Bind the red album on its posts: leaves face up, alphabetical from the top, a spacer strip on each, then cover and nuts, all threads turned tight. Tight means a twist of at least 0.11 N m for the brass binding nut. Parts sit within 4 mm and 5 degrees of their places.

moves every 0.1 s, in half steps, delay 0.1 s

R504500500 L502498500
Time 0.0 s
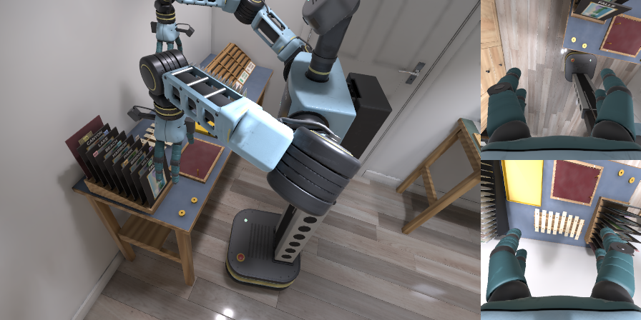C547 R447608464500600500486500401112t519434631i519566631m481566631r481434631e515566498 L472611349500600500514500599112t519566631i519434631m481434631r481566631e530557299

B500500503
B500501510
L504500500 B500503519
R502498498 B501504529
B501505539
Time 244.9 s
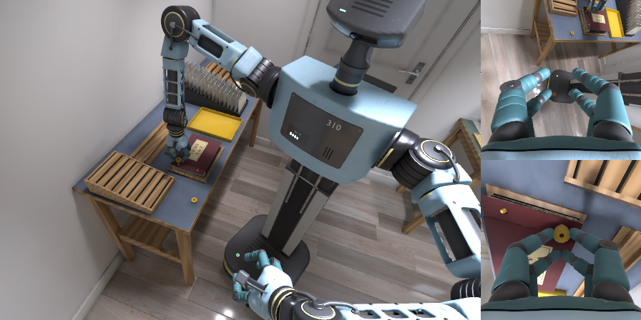C547 R454697428500600500400500504018t519484631i519519631m481507627r481493627e464567442 L519637292469574559549459577031t519524631i519477631m481477631r481523631e612596269

R504508498
R502510500
R502508500
R502506500
hold
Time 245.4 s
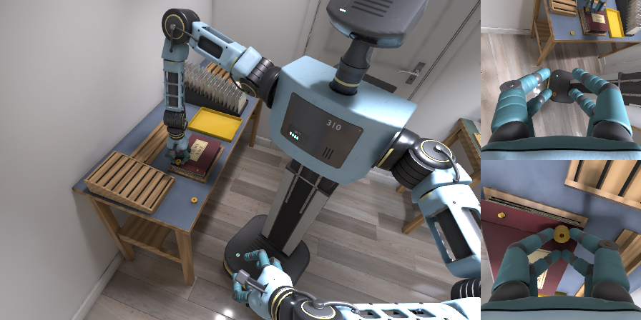C547 R454699427500600500400500504018t518484631i519519631m481507627r481493627e464570444 L519637292469574559549459577031t519524631i519477631m481477631r481523631e612596269

hold
hold
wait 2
R510498501500546500500
R514498499498594500500
R518498496498630500500
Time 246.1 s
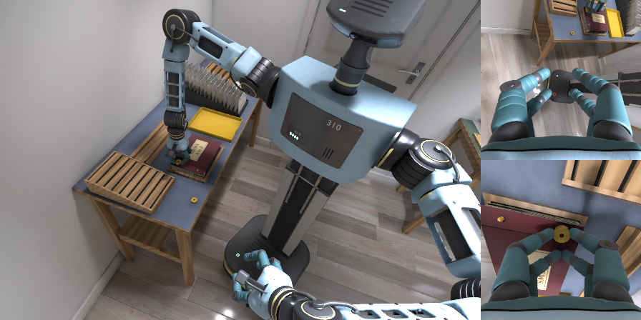C547 R455699427500600500401500517018t518484631i519519631m481507627r481493627e464570445 L519638292469574560549459577031t519524631i519477631m481477631r481523631e612596269

R521500492500640500500
R519500486500642500500
R516498483500642500500
R512498479500644500500
R508498479500644500500
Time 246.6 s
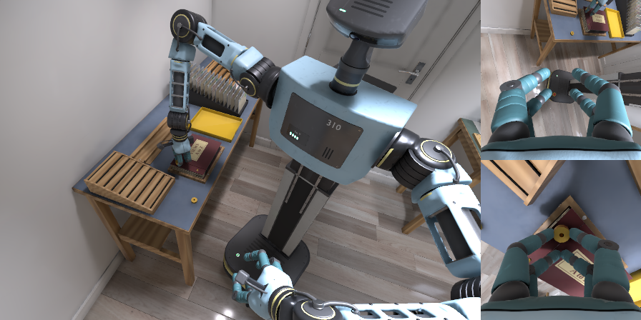C547 R458699424500600500474500597018t518484631i519519631m481507627r481493627e469575454 L519637292469574560549459577031t519524631i519477631m481477631r481523631e612596269

R502498478500644500500
R498498478500644500500
R494498479500644500500
R491498483500644500500
R487498485498644500500
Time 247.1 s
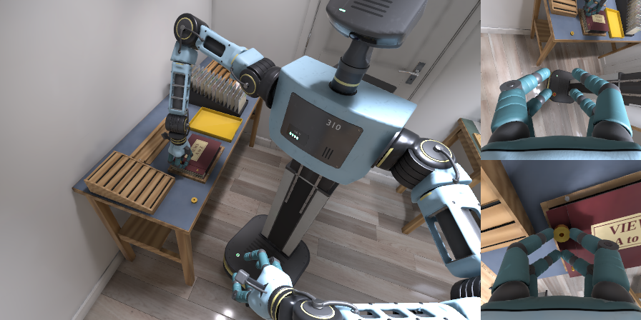C547 R457699420500600500564500576018t518484631i519519631m481507627r481493627e470578457 L519637292469574559549459577031t519524631i519477631m481477631r481523631e612596269

R485498489498644500500
R482498494500644500500
R480498498500644500500
R482498502500644500500
R481498506500642500500
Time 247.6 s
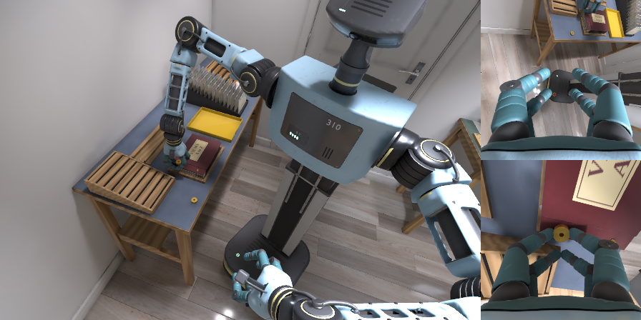C547 R453699418500600500598500481018t519484631i519518631m481507627r481493627e470581458 L519637292469574559549459577031t519524631i519477631m481477631r481523631e612596269

R483498511500642500500
R487498515500644500500
R490498517500644502500
R492498517500636502500
R497498514500596502500
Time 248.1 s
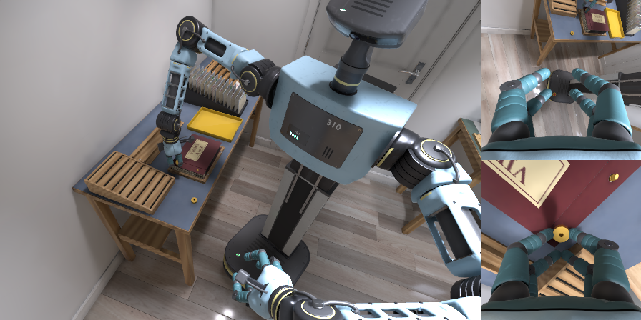C547 R450700422500600500531500405018t519484631i519518631m481507627r481493627e471581459 L519637292469574559549459577031t519524631i519477631m481477631r481523631e612596269

R497498506498552500500
hold
hold
hold
hold
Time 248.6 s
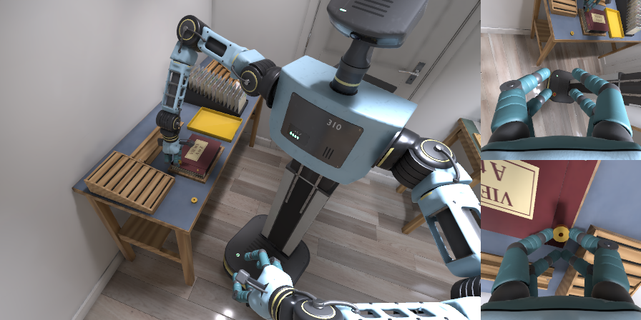C547 R449700423500600500499500400018t519484631i519518630m481507627r481493627e471581459 L519637292469574559549459577031t519524631i519477631m481477631r481523631e612596269

R502498498500494502500t500504499i500493498m500499500r500501500
R502498496500482502500t500501500i500501500m500499500r500499500
R505496490500442502500t500498500i500502500m500502500r500498500
R507496485500402500500t500496500i500505500m500505500r500496500
R510494481500374500500t500495499i500506500m500510501r500491501
R514494481500364500500t500495499i500506500m500511502r500489502
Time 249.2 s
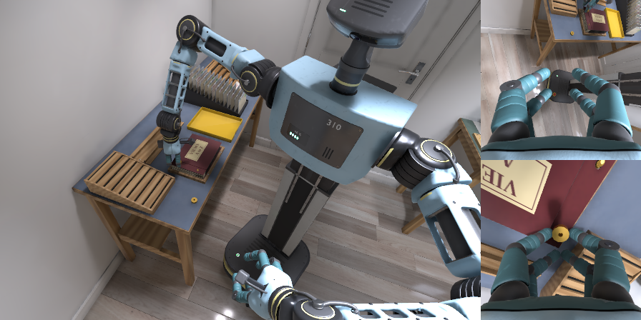C547 R450699421500600500536500407025t519480631i519521631m481510628r481490627e471581459 L519637292469574559549459577031t519524631i519477631m481477631r481523631e612596269

R518494483500360500500t500497500i500501500m500510503r500490503
R521496488500360502500t500499500m500508502r500492502
R523498494500360502500m500505502r500495502
R524500496500360500500t500501500
R524500502500360500500m500502501r500498501
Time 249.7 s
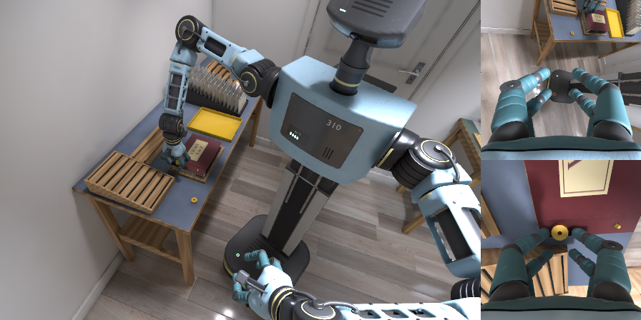C547 R453699418500600500596500473031t519476631i519523631m481521630r481479630e470580458 L519637292469574559549459577031t519524631i519477631m481477631r481523631e612596269

R524498504500358500500
R523498510500358502500e495482490
R521498514500358502500
R517498518500360500500
R512498521500360500500
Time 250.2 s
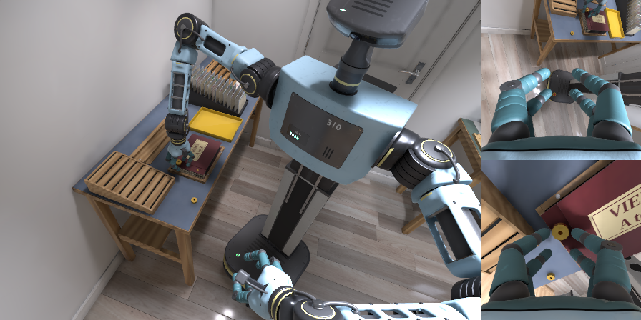C547 R457699419500600500571500571030t519477631i519523631m481523631r481477631e470578457 L519637292469574559549459577031t519524631i519477631m481477631r481523631e612596269

R508498523500360500500
R504500522500360500500
R500500522500360500500
R494500522500360500500e487480471
R490498519500358502500e483480462
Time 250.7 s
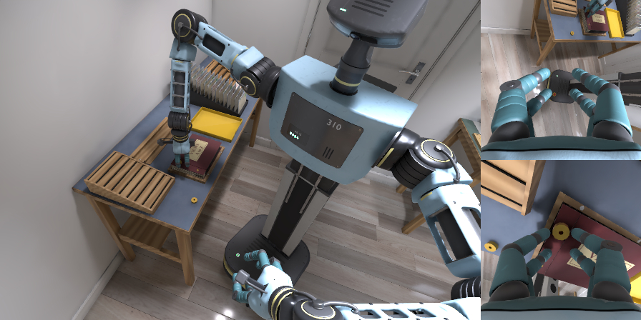C547 R459699424500600500475500597030t519477631i519523631m481523631r481477631e468574454 L519637292469574559549459577031t519524631i519477631m481477631r481523631e612596269

R486498517500358502500
R485498513500358500500
R481498508500360500500
R480500504500360500500e472486425
R480500498500360500500e469490401
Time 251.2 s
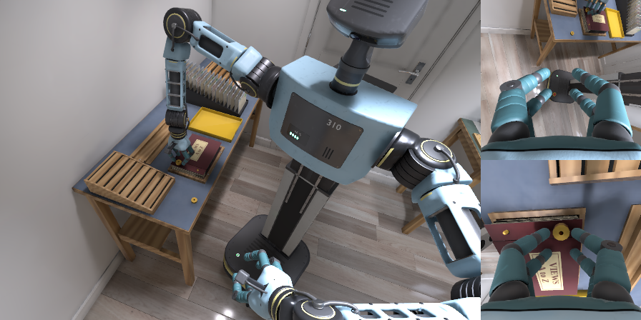C547 R455699427500600500404500526030t519477631i519523631m481523631r481477631e464569444 L519637292469574559549459577031t519524631i519477631m481477631r481523631e612596269

R482504494500358500500e470494383
R485504489500366502500
R491504491500404500500
R498502496500450500500e495504467
hold
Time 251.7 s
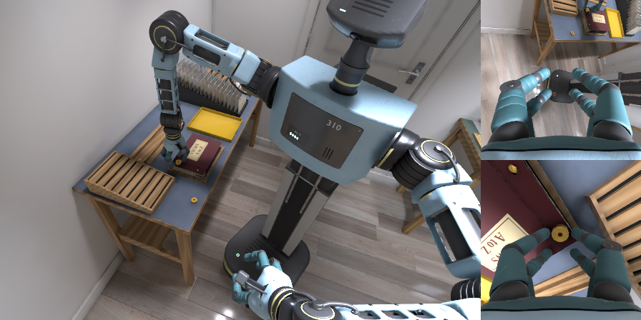C547 R451699426500600500424500435030t519477631i519523631m481523631r481477631e459568425 L519638292469574559549459577031t519524631i519477631m481477631r481523631e612596269

hold
hold
hold
R502498500
hold
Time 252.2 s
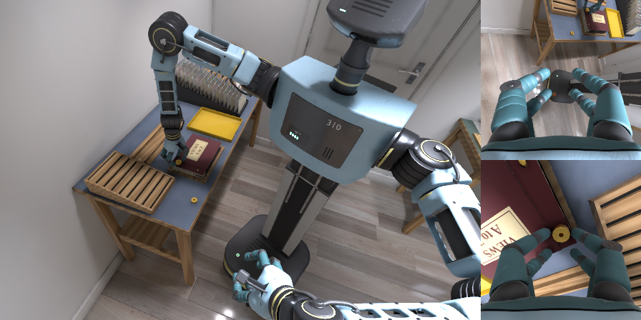C547 R451700426500600500429500430030t519477631i519523631m481523631r481477631e459568424 L519637292469574559549459577031t519524631i519477631m481477631r481523631e612596269

hold
hold
hold
Rt500504500i500496500m500495500r500505500
hold
R502500500500502500500t500504500m500495500r500505500
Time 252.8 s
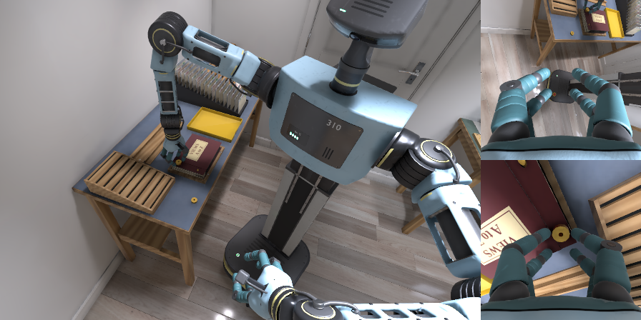C547 R451699426500600500429500430027t519479631i519522631m481521631r481479631e459568424 L519637292469574559549459577031t519524631i519477631m481477631r481523631e612596269

R502498500500504500500t500504500i500496500m500495500r500505500
R502498500500510500500t500504500i500496500
R506498503500522502500t500499500i500498500m500499500r500501500
R509498507500560502500t500503499i500496499m500495498r500504498
R517500510500598500500t500506497i500492497m500491496r500509496
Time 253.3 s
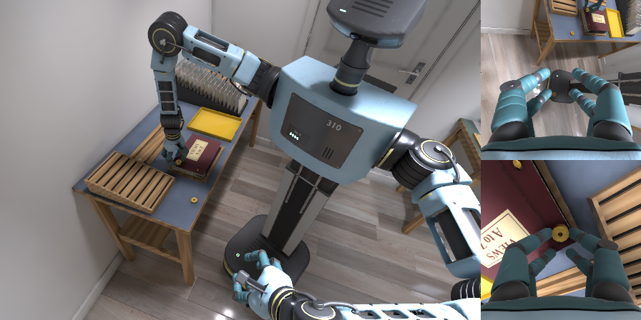C547 R451699426500600500423500437021t519481631i519518631m481516631r481484631e459568424 L519637292469574560549459577031t519524631i519477631m481477631r481523631e612596269

R523500508498626500500t500510497i500489496m500488495r500512495e525512605
R526500504498636500500t500509497e531516607
R526500498500638500500i500488496m500494498r500506498e530520593
R525500494500640500500
R523500488500640500500
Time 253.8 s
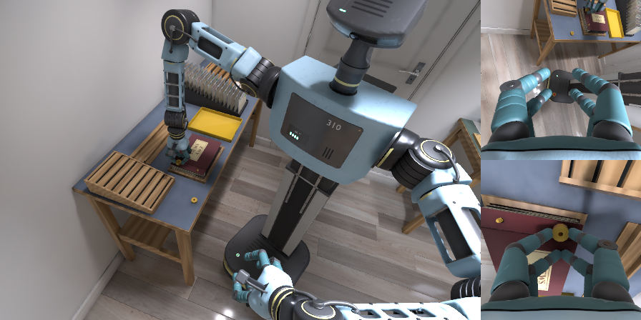C547 R455700427500600500403500524019t519482630i519517631m481507627r481493627e464570443 L519637292469574559549459577031t519524631i519477631m481477631r481523631e612596269

R522500484500640500500
R518498481500640500500
R514498479500640500500
R510498479500640500500
R504500476498640500500
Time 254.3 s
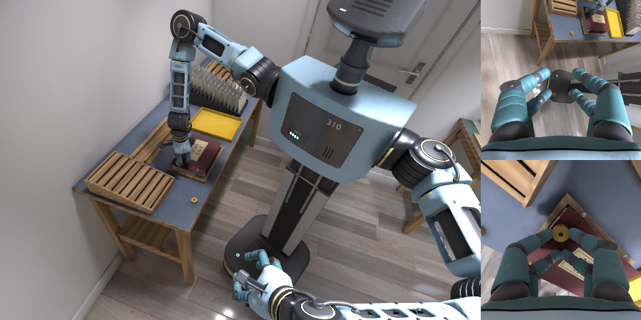C547 R458700424500600500482500598018t518483630i519517631m481506628r481493627e468575454 L519637292469574559549459577031t519524631i519477631m481477631r481523631e612596269

R500500478498642500500
R496498478500642500500
R492498481500640500500
R487498483500640500500
R485500487500640500500
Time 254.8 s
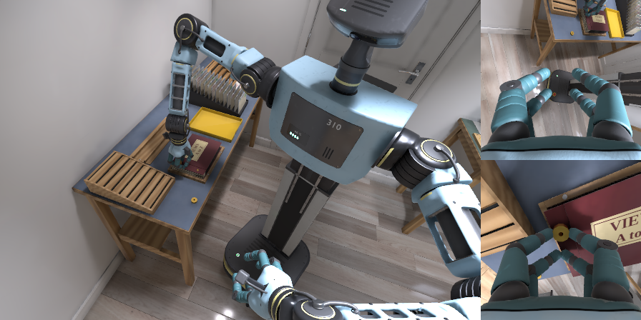C547 R457700420500600500569500573018t519483630i519518631m481506628r481493627e470578457 L519637292469574559549459577031t519524631i519477631m481477631r481523631e612596269

R483500490500640500500
R480498496500640500500
R480498500500640500500
R482498504500640500500
R483498509500640500500
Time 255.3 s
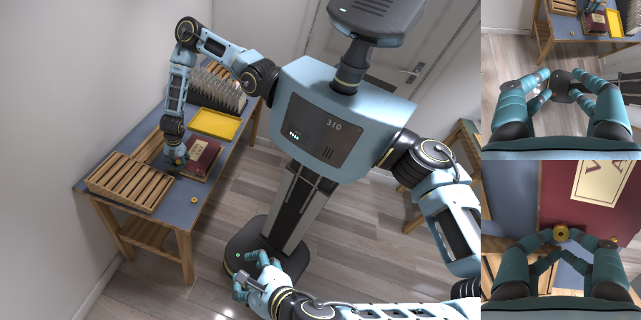C547 R453700418500600500597500477018t519483630i519517631m481506628r481493628e470581458 L519637292469574559549459577031t519524631i519477631m481477631r481523631e612596269

R485500513500640500500
R486500517500640500500
R492498519500640500500
R496498520500634500500
R499498514500594500500
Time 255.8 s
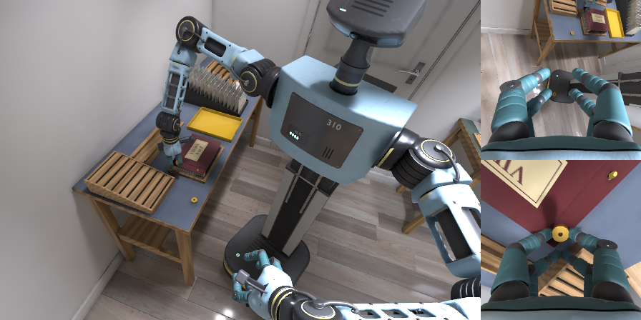C547 R449700421500600499530499405018t518482630i519517631m481506628r481493627e471581459 L519637292469574559549459577031t519524631i519477631m481477631r481523631e612596269

R501498508502550500500
hold
hold
hold
hold
R504498500500494502500t500504499i500494498m500498499r500501499
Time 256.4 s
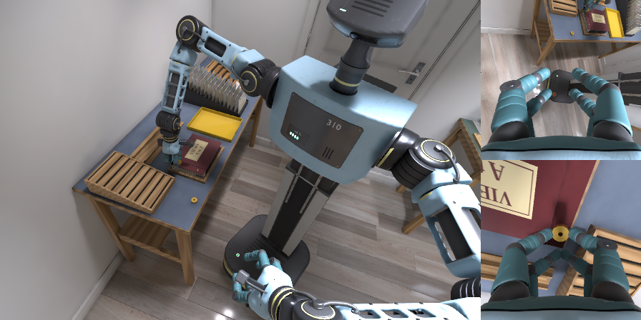C547 R449700423500600500498500400018t519482630i519517631m481506628r481493628e471581459 L519637292469574559549459577031t519524631i519477631m481477631r481523631e612596269

R504498498500482502500t500499500i500499500m500499500r500499500
R507498491500442500500t500498500i500502500m500502500r500498500
R507496485500400500500t500496500i500504500m500505500r500496500
R512494481500370500500t500496500i500505500m500505500r500496500
R516494481500358500500
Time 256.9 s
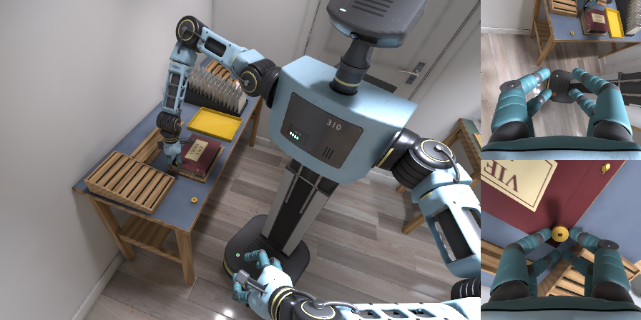C547 R450699421500600500536500407024t519479631i519520631m481509628r481491628e471581459 L519637292469574559549459577031t519524631i519477631m481477631r481523631e612596269

R520496484500354500500t500499500i500502500m500508502r500492502
R521496488500354500500m500510502r500491502
R523498494500354500500m500510503r500491503
R524498498500354500500r500493502
R526498502500354502500m500504501
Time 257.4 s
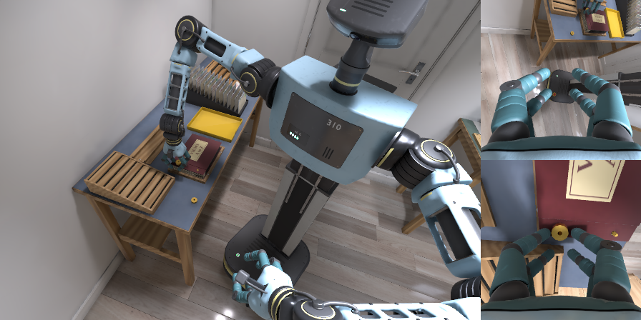C547 R453699418500600500599500488029t519477631i519522631m481520630r481481630e470581458 L519637292469574559549459577031t519524631i519477631m481477631r481523631e612596269

R526498506500352502500
R523498512500352500500i500501500m500502500
R519500516500354500500r500499500
R514500519500354500500e493478485
R510498523500354500500
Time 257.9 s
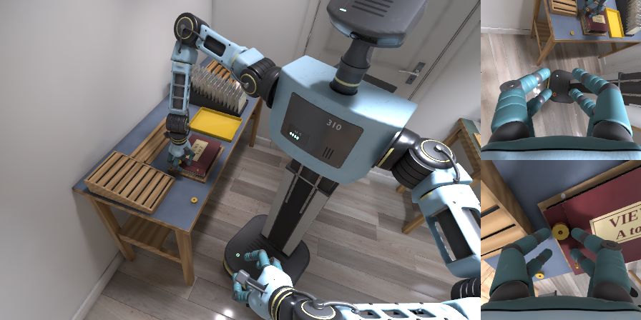C547 R458699420500600500556500583029t519477631i519523631m481523631r481478631e470578457 L519637292469574559549459577031t519524631i519477631m481477631r481523631e612596269

R506498525500354500500
R502498524500354500500
R496500522500354500500
R492498521500354502500e485480467
R488498517500352502500
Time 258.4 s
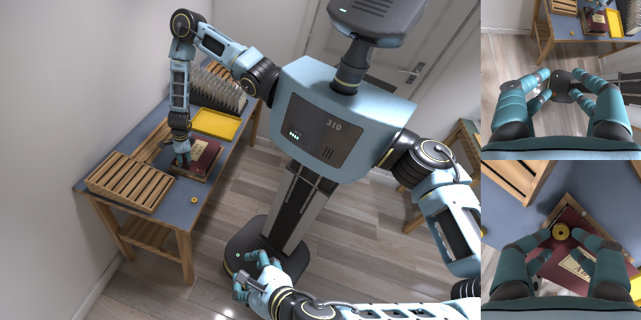C547 R458699425500600500453500588030t519477631i519523631m481523631r481477631e468573453 L519637292469574559549459577031t519524631i519477631m481477631r481523631e612596269

R485498515500352500500
R481500508500352500500
R479500506500354500500e471484421
R480500500500354500500e467486395
R480500494500354500500e471492379
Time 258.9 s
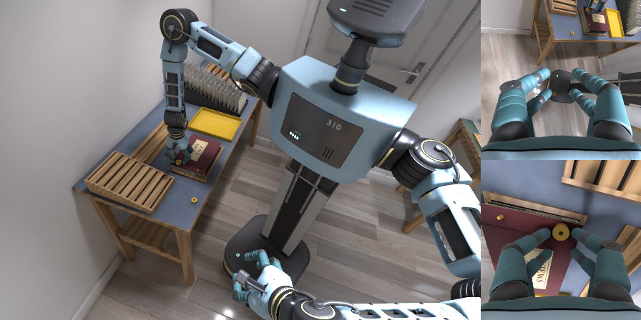C547 R454699428500600500400500499030t519477631i519523631m481523631r481477631e463569441 L519637292469574559549459577031t519524631i519477631m481477631r481523631e612596269

R483502486500352500500e479500398
R487504485500360500500e486508431
R495504490500402500500e493506463
R498502496500448500500e497504484
hold
